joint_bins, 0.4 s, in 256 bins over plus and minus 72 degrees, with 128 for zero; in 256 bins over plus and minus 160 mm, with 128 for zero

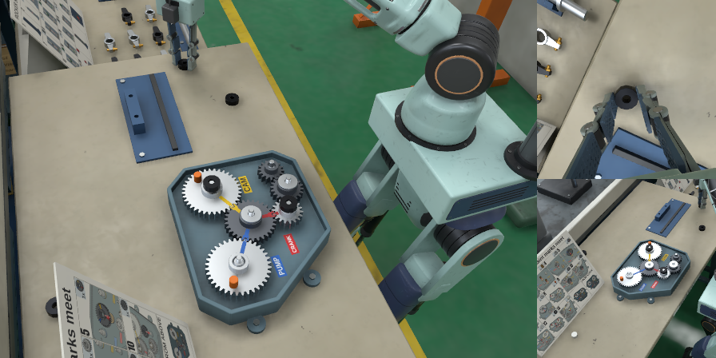R joints 41 62 -28 68 29 57 -115, 383 -514 25, 0 1 -100, -69 72 1, 31. Torso joints 405. Base. Camera 605 551 828, -27 -60 -75, -94 34 7

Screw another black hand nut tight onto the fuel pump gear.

128 125 128 129 127 130 128 34 128 128 128 128
